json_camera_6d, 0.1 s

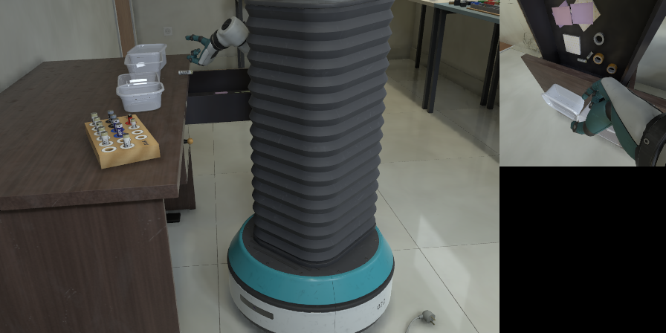R -210 -413 1652, -85 -32 42, -2 81 58, 36, tips 15 12 125, 15 81 125, 7 43 74, -10 40 66, -22 39 60. Base. Camera 1141, -3 -91 -42
{"arm": {"position": [-0.210, -0.413, 1.652], "rotation": [0.522, -0.489, 0.699, -0.018, 0.813, 0.582], "gripper": 0.036, "thumb": [0.015, 0.012, 0.125], "index": [0.015, 0.081, 0.125], "middle": [0.007, 0.043, 0.074], "ring": [-0.010, 0.040, 0.066], "little": [-0.022, 0.039, 0.060]}, "base": [0.000, 0.000, 0.000]}

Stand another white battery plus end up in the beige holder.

{"arm": {"position": [-0.208, -0.403, 1.656], "rotation": [0.269, -0.807, 0.526, 0.119, 0.569, 0.814], "gripper": 0.035, "thumb": [0.015, 0.011, 0.125], "index": [0.015, 0.081, 0.125], "middle": [0.007, 0.043, 0.074], "ring": [-0.010, 0.040, 0.066], "little": [-0.022, 0.039, 0.060]}, "base": [0.000, 0.000, 0.000]}
